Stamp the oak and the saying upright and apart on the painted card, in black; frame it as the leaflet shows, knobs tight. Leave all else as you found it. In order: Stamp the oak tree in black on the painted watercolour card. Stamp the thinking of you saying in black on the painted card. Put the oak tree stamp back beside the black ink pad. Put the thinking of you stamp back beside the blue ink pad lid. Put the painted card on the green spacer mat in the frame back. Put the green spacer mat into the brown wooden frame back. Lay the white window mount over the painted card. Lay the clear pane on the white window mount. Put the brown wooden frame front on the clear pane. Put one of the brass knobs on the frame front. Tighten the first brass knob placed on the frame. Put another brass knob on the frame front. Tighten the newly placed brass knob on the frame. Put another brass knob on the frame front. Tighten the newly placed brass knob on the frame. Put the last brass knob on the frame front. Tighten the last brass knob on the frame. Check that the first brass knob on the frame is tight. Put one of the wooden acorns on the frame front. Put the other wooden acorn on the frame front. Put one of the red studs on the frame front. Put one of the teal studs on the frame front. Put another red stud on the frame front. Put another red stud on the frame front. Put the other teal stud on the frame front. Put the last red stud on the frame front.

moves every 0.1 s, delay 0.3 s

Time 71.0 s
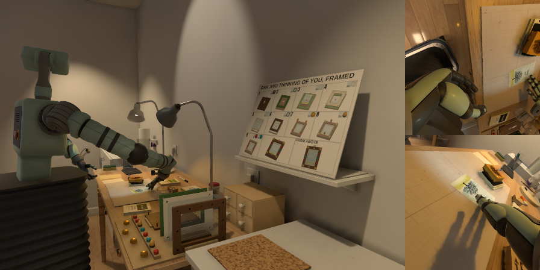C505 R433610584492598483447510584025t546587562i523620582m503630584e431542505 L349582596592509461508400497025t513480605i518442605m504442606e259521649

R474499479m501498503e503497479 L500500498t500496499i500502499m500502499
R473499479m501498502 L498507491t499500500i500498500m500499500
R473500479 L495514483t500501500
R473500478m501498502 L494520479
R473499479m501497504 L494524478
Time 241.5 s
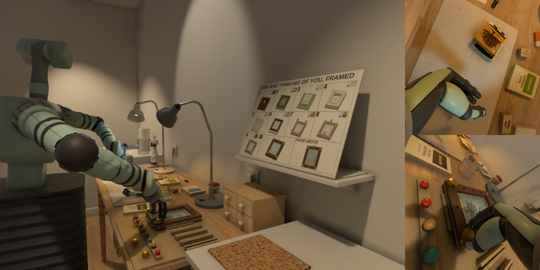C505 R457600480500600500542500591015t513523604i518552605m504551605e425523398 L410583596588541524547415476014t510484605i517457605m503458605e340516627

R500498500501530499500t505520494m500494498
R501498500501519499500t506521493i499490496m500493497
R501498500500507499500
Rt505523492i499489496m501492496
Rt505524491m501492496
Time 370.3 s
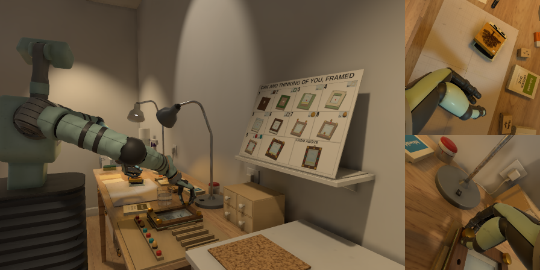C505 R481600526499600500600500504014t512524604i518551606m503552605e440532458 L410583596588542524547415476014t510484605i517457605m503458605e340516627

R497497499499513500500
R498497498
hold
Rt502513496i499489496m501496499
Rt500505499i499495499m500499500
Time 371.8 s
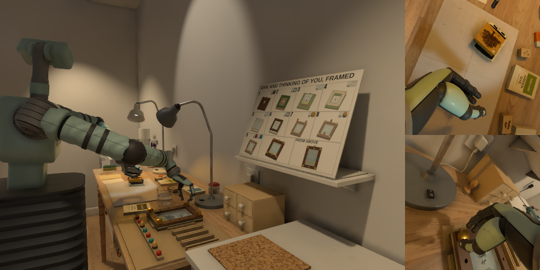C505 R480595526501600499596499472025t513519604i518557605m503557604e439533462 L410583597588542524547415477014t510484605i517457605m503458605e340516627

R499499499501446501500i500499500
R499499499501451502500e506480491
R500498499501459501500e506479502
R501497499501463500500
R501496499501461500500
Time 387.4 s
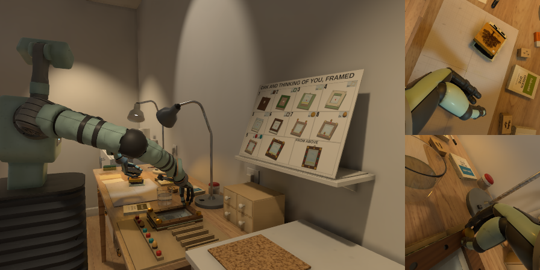C505 R481600526499600500567501574014t512524604i519551605m503551605e444525445 L410583596588542524547415476014t510484605i517457605m503458605e340516627

R500498500499552499500
R499498500499554499500e490514543
R499498500499554499500
R499498500499549500500
R498498499499529500500
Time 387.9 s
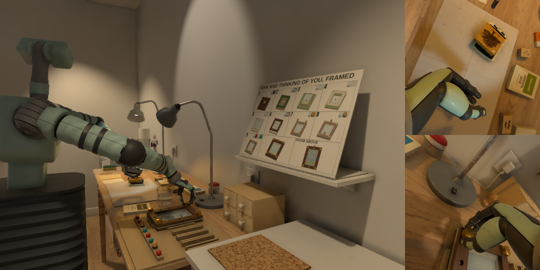C505 R481600526500600501600501490014t512524604i519551605m503551605e440533458 L410583596588542524547415476014t510484605i517457605m503458605e340516627

R498498499498510500500
R498498499499502500500t505516495i498488496
hold
Rt505513496i498489497
Rt503508498i499493498m500498499
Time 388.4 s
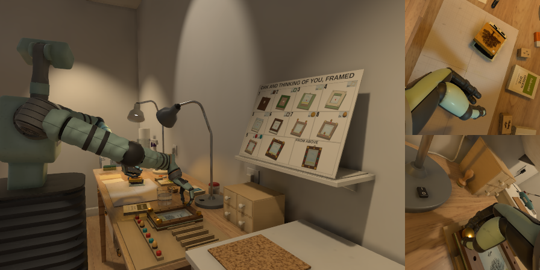C505 R481600526500600500584500446014t512524604i519551605m503551605e435535471 L410583596588542524547415476014t510484605i517457605m503458605e340516627

R499497499t500503499i500497499m500499499
Rt499500500i500500499m500501500
R499496499t499499500i500501500m500501500
R499494499500498500500t500498500i500501500m500502500
R500490499500490500500t500498500i500502500m500502500
R500487499500480500500t500495500i500506500m500507500
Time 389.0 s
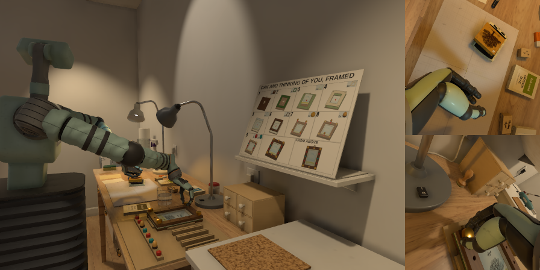C505 R481600526500600500584500446017t513523605i519553606m503552605e436535471 L410583596588542524547415476014t510484605i517457605m503458605e340516627

R500490498500467500500e512489470
R500495498500457501500t500498500i499504500m501505500e513487463
R499497499500452501500e510488462
R499498499501451501500
R499498499501451501500
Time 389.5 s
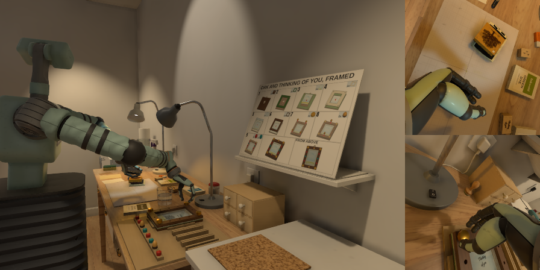C505 R481595526500600499599499484028t512518605i519559606m503559606e441531457 L410583597588541524547415476014t510484605i517457605m503458605e340516627

R499499499501454501500
R500498499501472500500
hold
R499498499501499500500
hold
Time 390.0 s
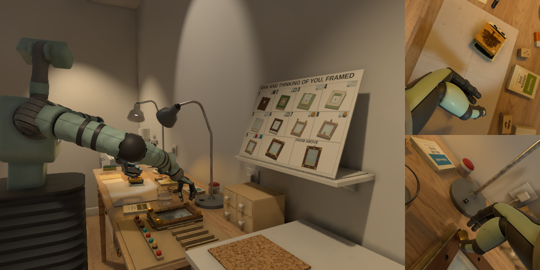C505 R481595526500600499576501565029t513518605i518560606m504560605e444525444 L410583596588542524547415476014t510484605i517457605m503458605e340516627

hold
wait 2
R499499500
R499500500
hold
hold
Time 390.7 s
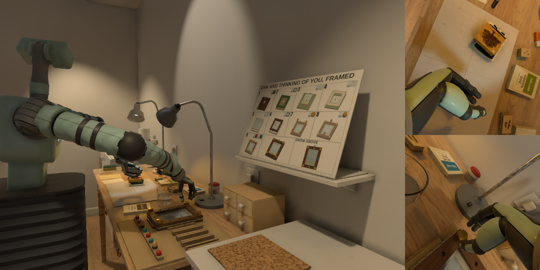C505 R481595526501600500574500568029t513518605i518560606m504560605e443525443 L410583596588542524547415476014t510484605i517457605m503458605e340516627

hold
R499505499500500501500t500506500i500493500m500495500e500500504
R499510499
R500508500t500506500i500493500m500495500
R500504500t500501500i500494499m500494500
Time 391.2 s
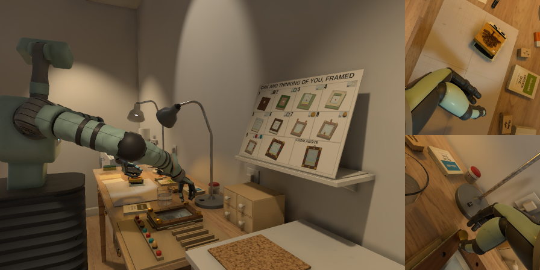C505 R481597526500600500574500568027t513519605i518559606m504559605e443526444 L410583596588542524547415476014t510484605i517457605m503458605e340516627

Rm500495500
R499500499t501507498i499494498m500498499
Rt502519494i499488496m500497498
Rt503528489i499482493m500494496
Rt502523492i499485494m500495497
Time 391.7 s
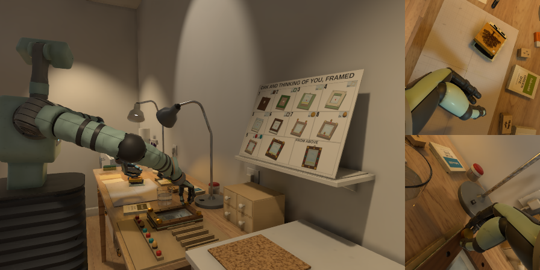C505 R481600526500600500574501568017t512522605i518552606m504552606e443527445 L410583596588542524547415476014t510484605i517457605m503458605e340516627

hold
R500498499m500495498
R500498499500502500500t504523492i498484494m500494498
R500498499500517500500
R500498499500533500500t503522492i498485494m501495498
R500498499500539500500t504523492i498485494
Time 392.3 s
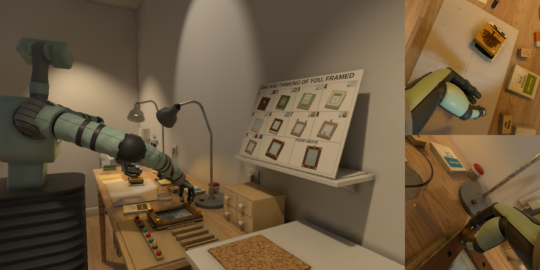C505 R481600526499600500574501567015t512524604i518551605m503552604e443527445 L410583596588542524547415476014t510484605i517457605m503458605e340516627

R500499499500538499500t506525490i498484493m501494497e495511524
R499499499499523499500t506522492i499485494m500493497
R499498499499508499500t507523492
Rt508524491i497486494m500491497
Rt508527489i497484493m500491496
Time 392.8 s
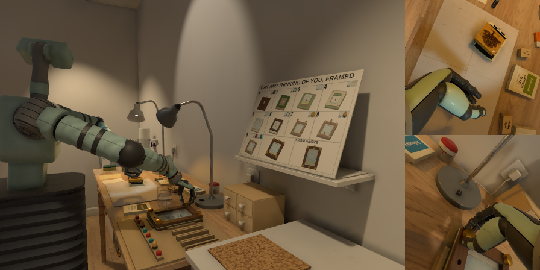C505 R481600526499600500599501515013t509525604i519549605m504553605e441533453 L410583597588542524547415477014t510484605i517457605m503458605e340516627

Rt507521492i498488495m500493497
R499497498t502507498i501495498m500498499
Rt500499500i502500500m500501500
R499496498t500499500i501501500m500502500
R499495499500498501500t500499500i501501500m500502500
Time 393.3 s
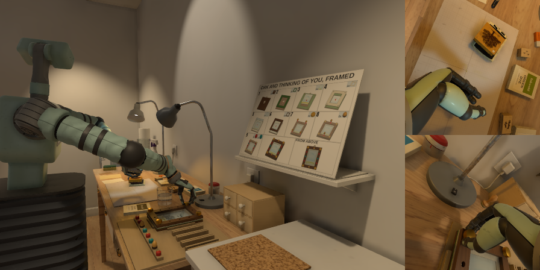C505 R481600527500600500599500512014t510525604i517549605m503553605e440533454 L410583597588542524547415477014t510484605i517457605m503458605e340516627

R500490499500490500500t500498500i501502500m500502500
R499487499501481500500t500495500i501506500m500505500
R499490498501475500500t502495500i499509500
R500493499500472500500t503497500i499507500
R500496499500471500500i498504500
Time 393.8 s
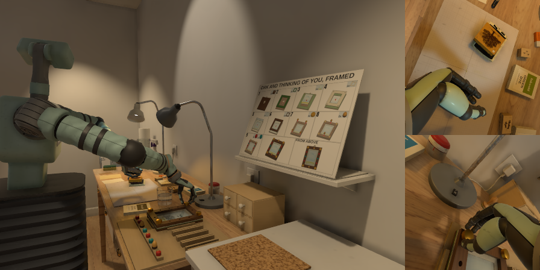C505 R481597526500600500597500522020t509521604i520552605m503556605e442531450 L410583596588542524547415476014t510484605i517457605m503458605e340516627

R499498499501473501500t502501500i499501500
R499498499501483501500
hold
R499499499500499500500
hold
